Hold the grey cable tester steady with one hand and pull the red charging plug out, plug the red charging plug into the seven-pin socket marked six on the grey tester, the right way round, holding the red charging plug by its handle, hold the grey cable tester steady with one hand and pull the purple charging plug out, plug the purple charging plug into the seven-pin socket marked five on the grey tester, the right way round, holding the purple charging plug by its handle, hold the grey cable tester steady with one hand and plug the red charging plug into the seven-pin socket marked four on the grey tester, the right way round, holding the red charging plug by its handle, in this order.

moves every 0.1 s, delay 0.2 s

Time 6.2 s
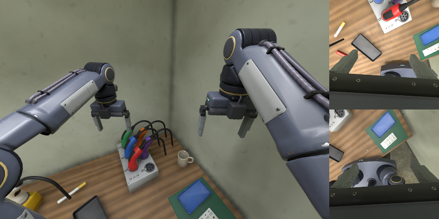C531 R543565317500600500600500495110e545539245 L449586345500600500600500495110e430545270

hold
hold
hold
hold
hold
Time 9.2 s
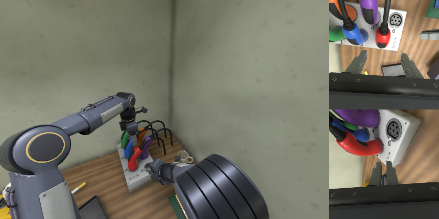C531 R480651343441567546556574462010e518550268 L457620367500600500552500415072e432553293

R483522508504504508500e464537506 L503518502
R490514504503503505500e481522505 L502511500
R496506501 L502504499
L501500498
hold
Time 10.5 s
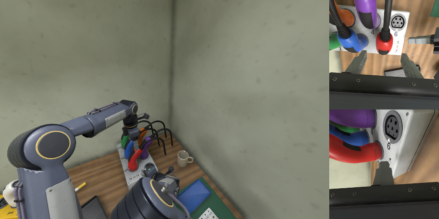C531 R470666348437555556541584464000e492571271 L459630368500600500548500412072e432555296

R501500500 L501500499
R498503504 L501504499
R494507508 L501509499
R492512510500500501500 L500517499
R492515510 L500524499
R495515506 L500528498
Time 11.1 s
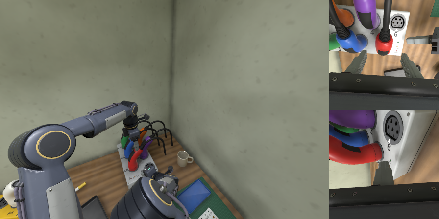C531 R469667349437555555541584464000e491572272 L459632369500600500548500412072e432556296

R498514502 L501528498
R501511500500500499500 L501528499
R502510499499500498500 L501529499
R502509499498500498500 L501529499
R503512499498500497500e500504506 L500527499
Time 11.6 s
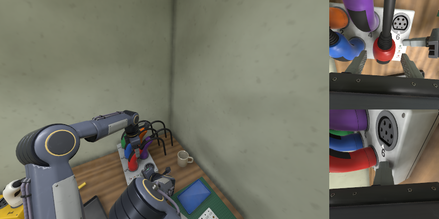C531 R466675353437555555541584464000e487580276 L459645368500600500548500412072e432558300

R503515498498500497500 L500521500
R504517498497500496500 L500514500
L501507500
hold
hold
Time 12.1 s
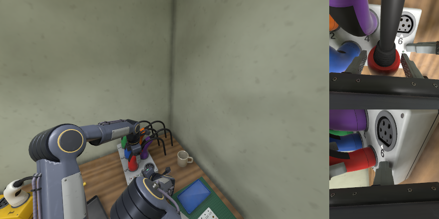C531 R466675353437554555541584464000e487580277 L458657369500600500548500412072e432562305

L500498500500499500460
L500499500499499500460
L500499500499500500460
hold
L501499500501500500460
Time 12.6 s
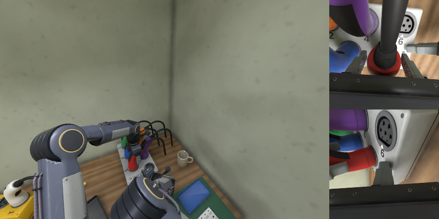C531 R466675354437554555541584464000e487580278 L458658369500600500548500413067e432562306

L501499499500500500490
L501499500500500500490
L501499500500500500490
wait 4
L502496501
L504489504502500500500
L506484505
L508482504503500501500
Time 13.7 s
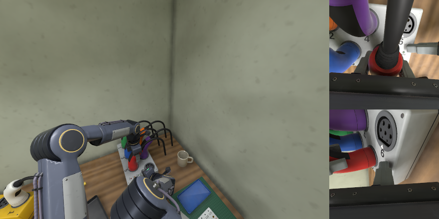C531 R466675353437555555541584464000e488580277 L458658369500600500548500412050e432562305

L506482504503500500500
L503482506501500497500
hold
L507483503503500501500
hold
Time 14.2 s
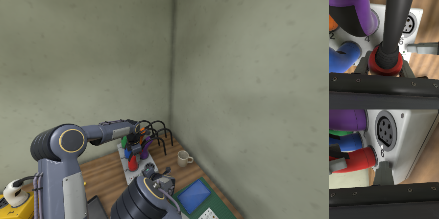C531 R466675353437555555541584464000e488579277 L459658369500600500548500412050e433562305

L504483505502500498500
L503482506501500497500
L507483503503500500500
L508483503
L504483505502500498500
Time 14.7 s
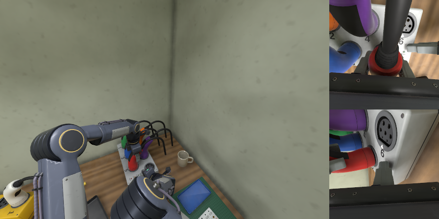C531 R467675353437555555541584464000e488580277 L458658369501600499548499412050e432563305

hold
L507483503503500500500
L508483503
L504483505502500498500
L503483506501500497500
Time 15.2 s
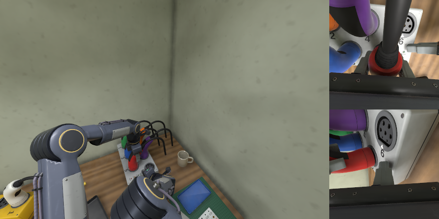C531 R467675353437555555541584464000e488580277 L459658369499600501548501412050e433562305

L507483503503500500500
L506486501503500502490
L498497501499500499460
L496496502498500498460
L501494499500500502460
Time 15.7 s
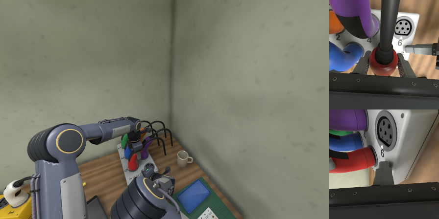C531 R466675354437554555541584464000e487580278 L460653370500600503548502412053e433561304

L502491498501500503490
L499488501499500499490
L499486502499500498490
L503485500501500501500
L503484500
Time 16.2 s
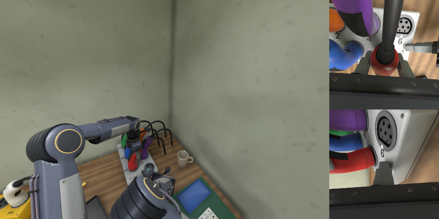C531 R466675353437555555541584464000e488580277 L459652370502600501548500412050e432561303

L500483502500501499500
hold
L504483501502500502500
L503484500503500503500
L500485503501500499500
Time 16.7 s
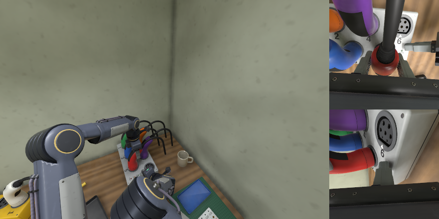C531 R466675353437555555541584464000e488580277 L459652369502600500548499412050e432561303

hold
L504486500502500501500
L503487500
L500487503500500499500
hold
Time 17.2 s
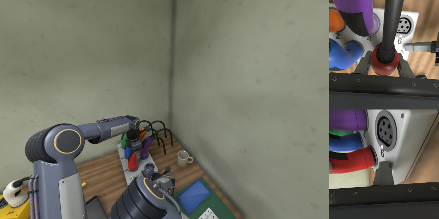C531 R466675353437555555541584464000e488580277 L460652369500600502548501412050e432561303

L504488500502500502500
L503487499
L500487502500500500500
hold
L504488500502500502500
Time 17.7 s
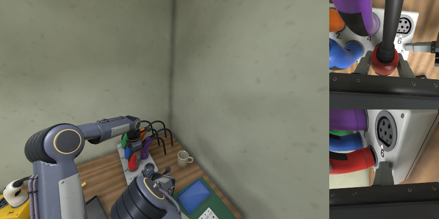C531 R466675353437555555541584464000e488580277 L459652369500600502548501412050e433560302

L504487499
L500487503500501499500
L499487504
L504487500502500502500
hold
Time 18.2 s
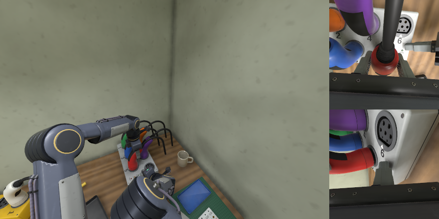C531 R466675353437555555541584464000e488580277 L459651370502600500548499412050e432560303

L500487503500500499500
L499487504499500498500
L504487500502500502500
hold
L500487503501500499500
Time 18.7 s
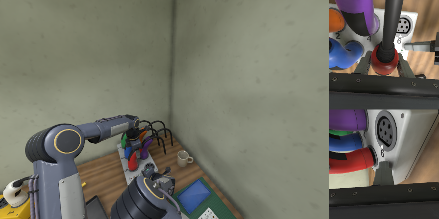C531 R466675353437555555541584464000e488580277 L459651370502600500548499412050e432561303

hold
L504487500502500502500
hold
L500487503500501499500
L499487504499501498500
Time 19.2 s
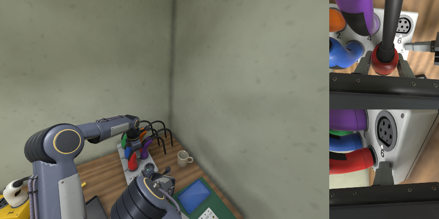C531 R466675353437555555541584464000e488580277 L459651370501600501548500412050e432560303

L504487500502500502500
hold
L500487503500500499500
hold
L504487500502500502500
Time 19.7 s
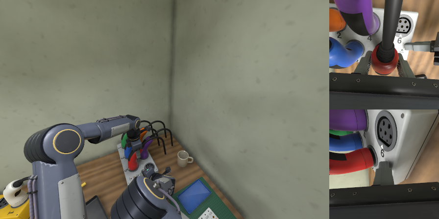C531 R466675353437555555541584464000e488580277 L459650369500600502548501412050e433560302

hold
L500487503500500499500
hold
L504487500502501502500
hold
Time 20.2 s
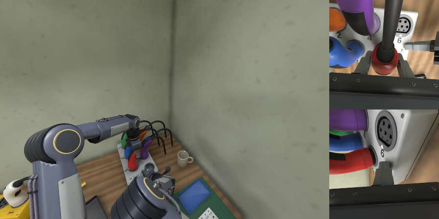C531 R466675353437555555541584464000e488580277 L459650370501600501548500412050e433560302

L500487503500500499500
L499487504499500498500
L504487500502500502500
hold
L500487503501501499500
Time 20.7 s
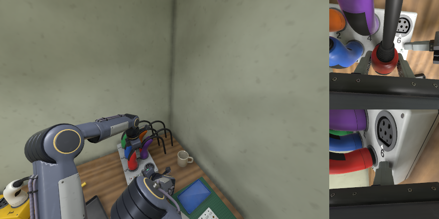C531 R466675353437555555541584464000e488580277 L459650370502600500548499412050e432560303

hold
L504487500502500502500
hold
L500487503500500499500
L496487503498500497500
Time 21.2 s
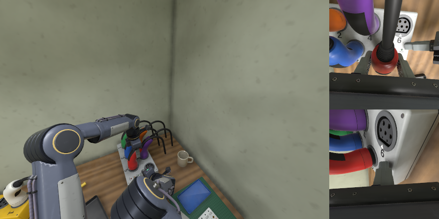C531 R466675353437555555541584464000e488580277 L460650369500600502548501412050e433560302

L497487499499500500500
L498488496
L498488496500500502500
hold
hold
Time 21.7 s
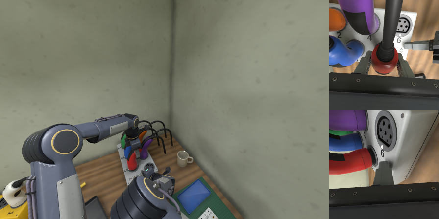C531 R466675353437555555541584464000e487580277 L459649369502600500548499412050e432560302

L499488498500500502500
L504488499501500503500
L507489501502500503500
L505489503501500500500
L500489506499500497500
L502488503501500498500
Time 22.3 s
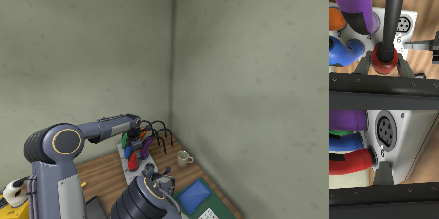C531 R466675353437555555541584464000e488580277 L460649369499600501548502412050e433559302

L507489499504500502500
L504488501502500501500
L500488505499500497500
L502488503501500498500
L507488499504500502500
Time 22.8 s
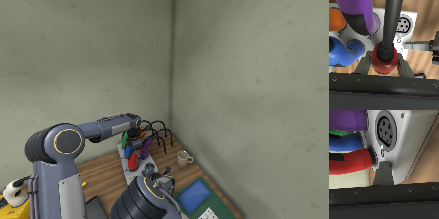C531 R466675353437555555541584464000e488580277 L459649370500600500548500412050e433560302

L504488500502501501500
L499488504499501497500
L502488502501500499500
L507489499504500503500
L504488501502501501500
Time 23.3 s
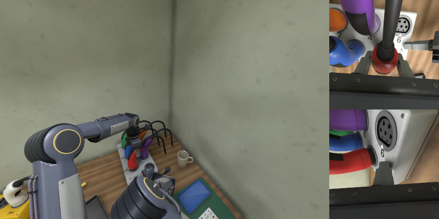C531 R466675353437555555541584464000e488580277 L459648370502600499548498412050e433560302

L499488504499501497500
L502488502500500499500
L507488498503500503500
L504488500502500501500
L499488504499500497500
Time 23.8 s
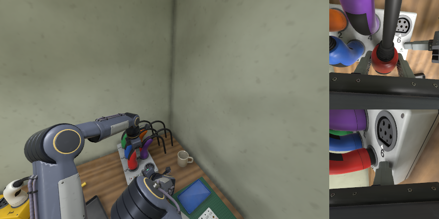C531 R466675353437555555541584464000e488580277 L459648370501600500548499412050e433560302

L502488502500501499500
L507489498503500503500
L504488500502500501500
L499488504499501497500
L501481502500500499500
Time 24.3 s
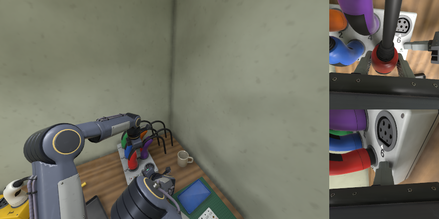C531 R466675353437555555541584464000e488580277 L460648370499600502548502412050e434559302

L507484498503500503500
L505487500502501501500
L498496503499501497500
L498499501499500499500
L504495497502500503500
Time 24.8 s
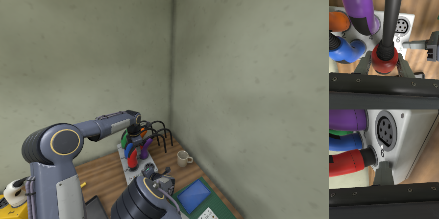C531 R466675354437555555541584464000e487580278 L460644370499600502548502412050e433558301

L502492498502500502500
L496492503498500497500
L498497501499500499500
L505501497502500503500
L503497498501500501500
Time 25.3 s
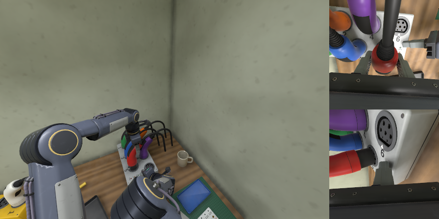C531 R466675354437554555541584464000e487580278 L459642371501600501548501412050e433558301

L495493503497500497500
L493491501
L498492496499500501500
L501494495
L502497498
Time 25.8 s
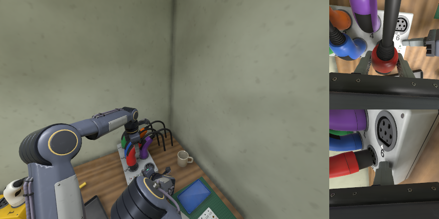C531 R466675353437555555541584464000e488580277 L459640370502600500548499412050e432558301

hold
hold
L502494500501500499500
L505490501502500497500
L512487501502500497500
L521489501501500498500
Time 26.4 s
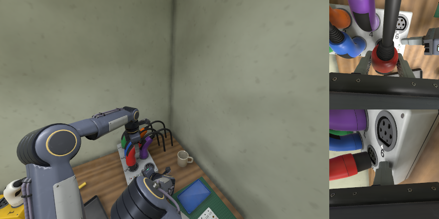C531 R466675353437555555541584464000e487580277 L459639370501600500548500412050e433557299

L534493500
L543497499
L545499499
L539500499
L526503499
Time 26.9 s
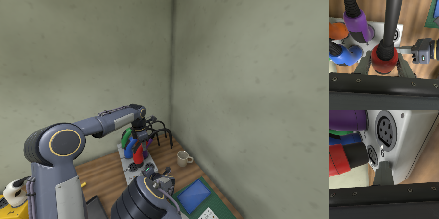C531 R466675353437555555541584464000e488580278 L469635370504600502548500412050e437557301

L516507500
L507511500
L502512500
L500511500
L500509500
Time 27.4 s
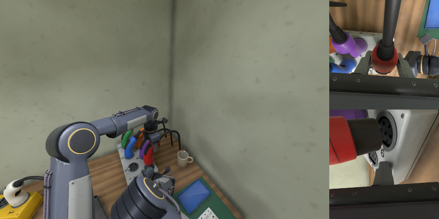C531 R466675353437555555541584464000e487580277 L484637370504600502548500412050e443559304

L500507500
L500506500
hold
hold
hold
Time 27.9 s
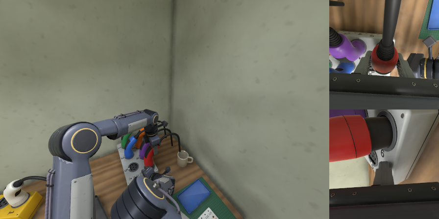C531 R466675353437555555541584464000e487580277 L484643370504600502548500412050e443560305

hold
hold
L500499500
L499500500
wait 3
L500500500
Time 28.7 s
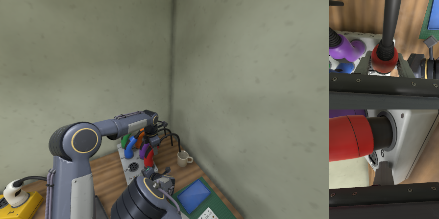C531 R466675353437555555541584464000e487580277 L484644370504600502548500412050e443560306

L500505499
L500511499499500500500
L500515498
L500516497498500501500
L499517497
L499517496497500501500
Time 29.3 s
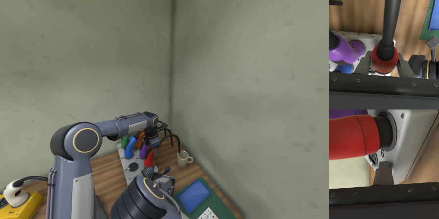C531 R466675354437555555541584464000e487580278 L484646370504600502548500412050e443561306

L500517495498500502500
L501517494
L496517497497500499500
L491517499495500496500
L495518497496500499500
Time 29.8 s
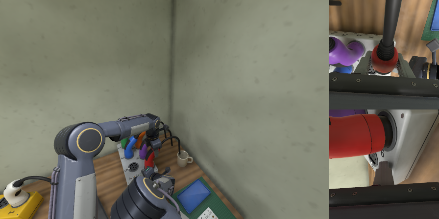C531 R466675354437554555541584464000e487580278 L485648370501600504548503412050e445561307

L500518494499500504500
L498518495498500502500
L491517498495500497500
L494518497496500499500
L500518494499500504500
